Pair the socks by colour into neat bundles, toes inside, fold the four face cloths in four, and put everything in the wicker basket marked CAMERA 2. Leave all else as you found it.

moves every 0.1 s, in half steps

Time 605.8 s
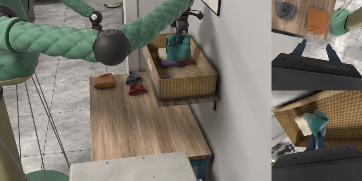C530 R544652620497595530511530405010e470605501 L435727764505591458401500489068e327614822

R496498494498500500500
hold
R498496498
hold
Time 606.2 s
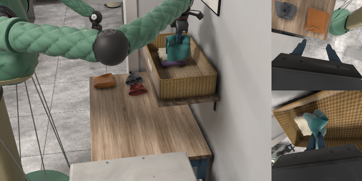C530 R544652620496596529511530405010e470605501 L435727764505591458401500489068e327614822

hold
hold
hold
hold
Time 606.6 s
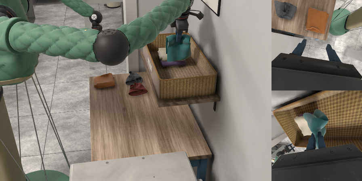C530 R544652620496596529511530405010e471605501 L435727764505591458401500489068e327614822

hold
hold
hold
hold
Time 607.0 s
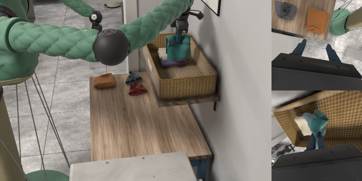C530 R544652620496596529511530405010e471605501 L435727764505591458401500489068e327614822

hold
hold
hold
hold
